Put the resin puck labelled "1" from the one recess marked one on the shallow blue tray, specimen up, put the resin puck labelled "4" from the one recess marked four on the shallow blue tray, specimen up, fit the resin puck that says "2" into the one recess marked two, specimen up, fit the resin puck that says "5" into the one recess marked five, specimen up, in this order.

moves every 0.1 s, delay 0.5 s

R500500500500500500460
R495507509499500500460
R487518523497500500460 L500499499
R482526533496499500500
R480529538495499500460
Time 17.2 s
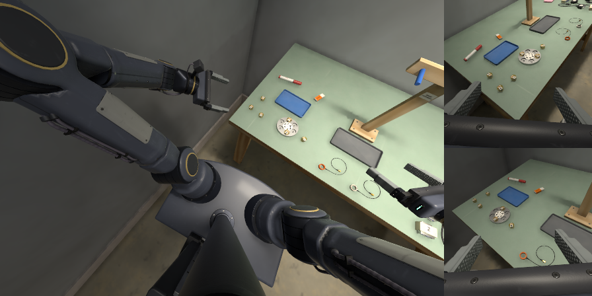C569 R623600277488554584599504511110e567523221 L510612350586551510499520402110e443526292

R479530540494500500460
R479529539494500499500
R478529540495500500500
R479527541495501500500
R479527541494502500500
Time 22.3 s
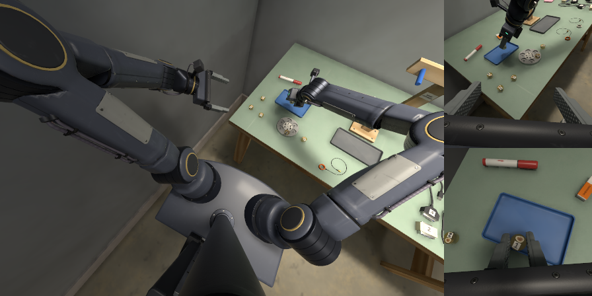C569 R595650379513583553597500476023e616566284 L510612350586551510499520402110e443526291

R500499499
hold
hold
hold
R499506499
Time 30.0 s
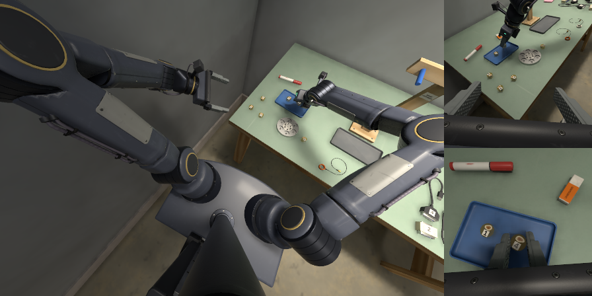C569 R607656380517584551595500468023e618570283 L510612350586551510499520402110e443526291

R500500499
hold
R500500499500500500519
hold
hold
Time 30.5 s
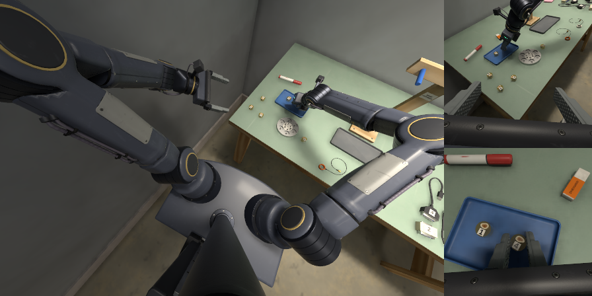C569 R607661380517584551595500468023e618572285 L510612349586551510499520402110e443526291

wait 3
R500489499
R497479500500499500500
R484472503500496500500
R469469506500493500500
R457478509500491500500
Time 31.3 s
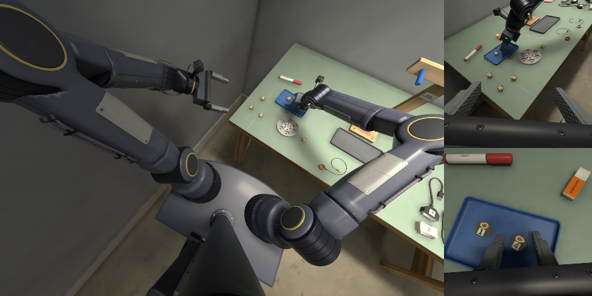C569 R607661380517584551595500469042e618572285 L510612349586551510499520402110e443526291

R450491511501491500500
R446498513501491500500
R447499512501491500500
R448502511501492500500
R451506511500492500500e481512522
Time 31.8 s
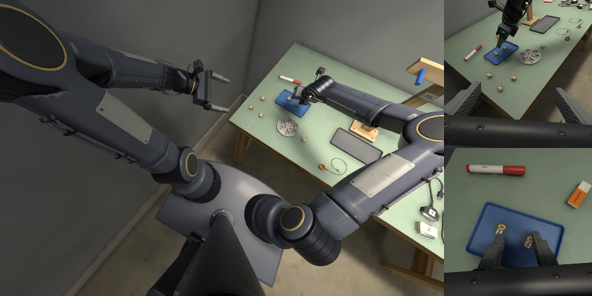C569 R600650381514584552597500474042e616567284 L510612349586551510499520402110e443526291

R464513508500493500500e486515519
R478517504501495500500e492513513
R490511501501497500500
hold
hold
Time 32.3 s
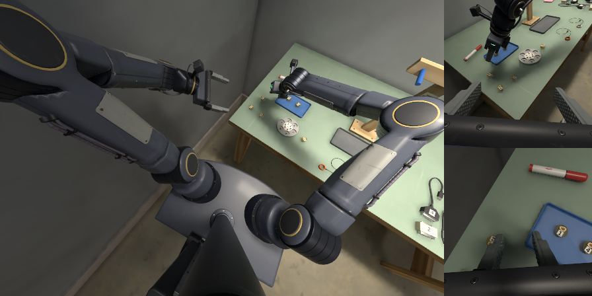C569 R572649388505584555600500491042e606568294 L510612350586551510499520402110e443526291

hold
hold
hold
R501499499
hold
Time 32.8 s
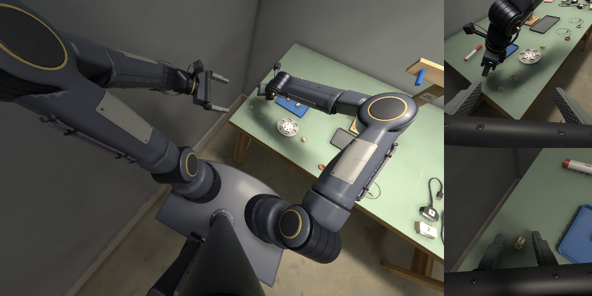C569 R560655391501584555600500499042e602573300 L510612349586551510499520402110e443526291

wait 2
R501508499
R501516498
R501516498
R500511499500500500460
R500506499500500500460
R500503499500500500460
R500501499
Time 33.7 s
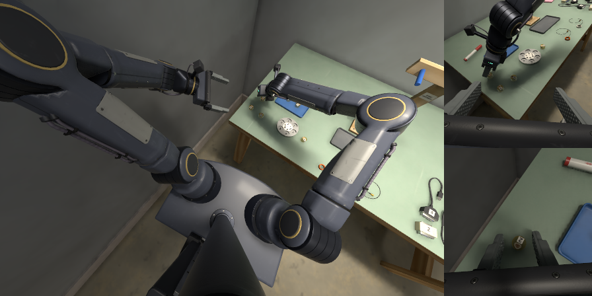C569 R561657391501584555600500499042e602574301 L510612349586551510499520402110e443526291

hold
R500499499500500500472
hold
hold
hold
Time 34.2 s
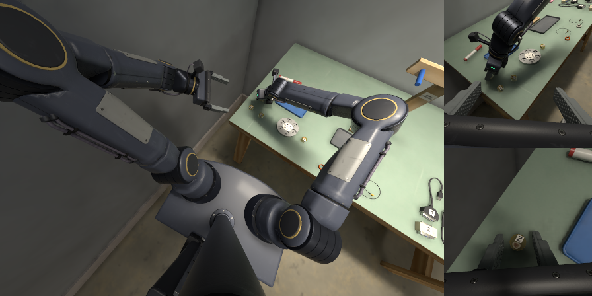C569 R561662391501584555600500499035e601577302 L510612349586551510499520402110e443526291

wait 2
R500490498
R502479497500501500500
R508469490499503500500
R517466480498506501500
R526474469497507501500
R534487461497507500500
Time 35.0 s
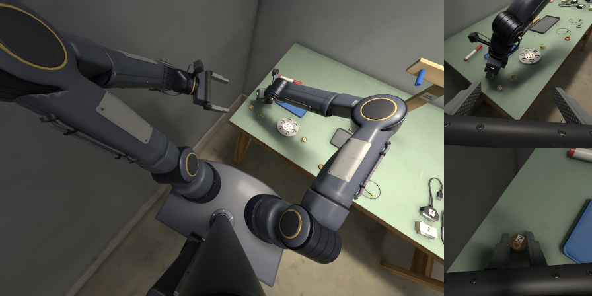C569 R561662391501584555600500499023e601577302 L510612349586551510499520402110e443526291

R536496459497508500500
R536500458497508501500
R536501457497507501500
R537502457496508500500e516488465
R535507459496508500500e514492469
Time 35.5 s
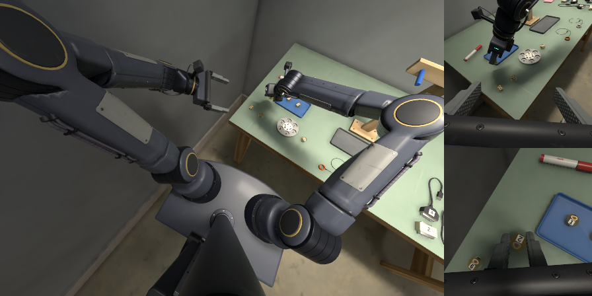C569 R568648383504585552600500491023e606566293 L510612349586551510499520402110e443526291

R532513462497507501500
R522519473498506501500
R512522485498505500500
R504515495
L499500499
